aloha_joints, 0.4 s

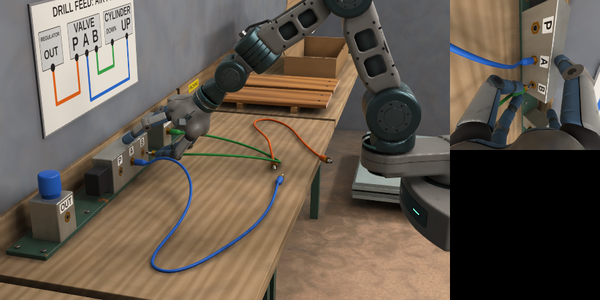R joints -5 14 15 119 7 3 52, 725 -102 927, 65 -22 -73, 26 -84 49, 82, tips 0 -17 154, 85 0 159, 0 85 159, -18 0 155. Torso joints 534. Base. Camera 625 1302 1445, -4 -94 -35, -100 4 -1
[-0.088, 0.238, 0.267, 2.072, 0.122, 0.052, 0.911, 0.51, 0.000, -0.017, 0.154, 0.085, 0.000, 0.159, 0.000, 0.085, 0.159, -0.018, 0.000, 0.155, 0.534, 0.000, 0.000, 0.000]

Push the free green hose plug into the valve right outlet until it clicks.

[-0.079, 0.235, 0.294, 2.036, 0.119, 0.059, 0.907, 0.42, 0.000, 0.007, 0.140, 0.086, 0.000, 0.159, 0.000, 0.085, 0.159, 0.024, 0.000, 0.120, 0.534, 0.000, 0.000, 0.000]
